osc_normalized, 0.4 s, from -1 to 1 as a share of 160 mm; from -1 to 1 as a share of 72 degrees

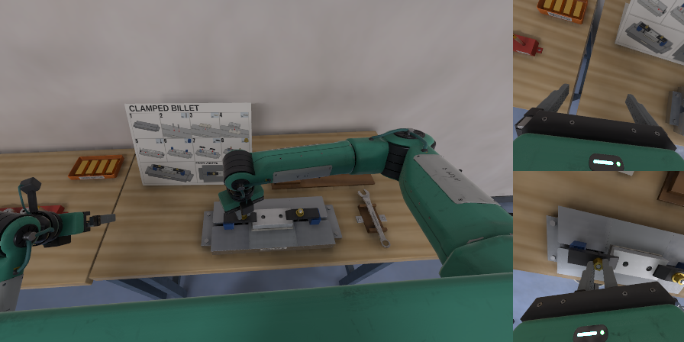R 427 15 956, 0 0 -100, 37 -93 0, 17. L 410 431 1003, 51 3 -86, 6 -100 0, 110. Base. Head -4 52. Camera 129 -3 1542, 61 -4 -79, -7 -100 0

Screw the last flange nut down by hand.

[0.000, -0.004, -0.001, -0.001, 0.000, -0.611, 0.77, 0.000, 0.000, 0.000, 0.000, 0.000, 0.000, -1.00, 0.000, 0.000, 0.000, 0.000, 0.000]
